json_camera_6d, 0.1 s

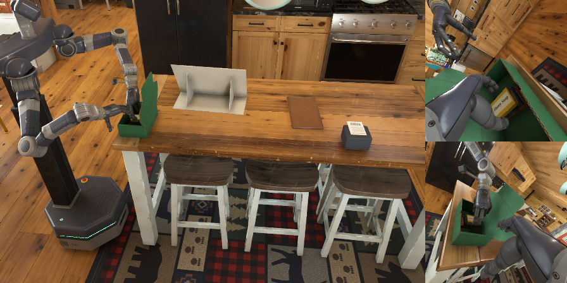R -459 -102 1747, 21 55 81, 55 -75 37, 96, tips 15 -13 123, 21 105 124, 4 106 125, -13 106 122, -28 104 102. L -415 -152 1957, 27 77 58, 11 -62 78, 72, tips 15 -3 124, 24 -90 126, 6 -90 126, -10 -41 66, -22 -39 59. Base. Camera 1170, -2 -78 -62
{"right": {"position": [-0.459, -0.102, 1.747], "rotation": [-0.808, -0.365, 0.463, 0.549, -0.751, 0.367], "gripper": 0.096, "thumb": [0.015, -0.013, 0.123], "index": [0.021, 0.105, 0.124], "middle": [0.004, 0.106, 0.125], "ring": [-0.013, 0.106, 0.122], "little": [-0.028, 0.104, 0.102]}, "left": {"position": [-0.415, -0.152, 1.957], "rotation": [-0.958, 0.145, 0.248, 0.107, -0.623, 0.775], "gripper": 0.072, "thumb": [0.015, -0.003, 0.124], "index": [0.024, -0.090, 0.126], "middle": [0.006, -0.090, 0.126], "ring": [-0.010, -0.041, 0.066], "little": [-0.022, -0.039, 0.059]}, "base": [0.000, 0.000, 0.000]}

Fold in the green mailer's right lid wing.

{"right": {"position": [-0.441, -0.096, 1.742], "rotation": [-0.651, -0.561, 0.510, 0.712, -0.684, 0.156], "gripper": 0.081, "thumb": [0.015, 0.000, 0.124], "index": [0.021, 0.093, 0.126], "middle": [0.004, 0.094, 0.125], "ring": [-0.013, 0.095, 0.122], "little": [-0.028, 0.096, 0.106]}, "left": {"position": [-0.416, -0.156, 1.959], "rotation": [-0.976, 0.194, 0.103, -0.041, -0.619, 0.784], "gripper": 0.050, "thumb": [0.015, -0.016, 0.124], "index": [0.024, -0.079, 0.126], "middle": [0.006, -0.078, 0.126], "ring": [-0.010, -0.041, 0.066], "little": [-0.021, -0.039, 0.059]}, "base": [0.000, 0.000, 0.000]}
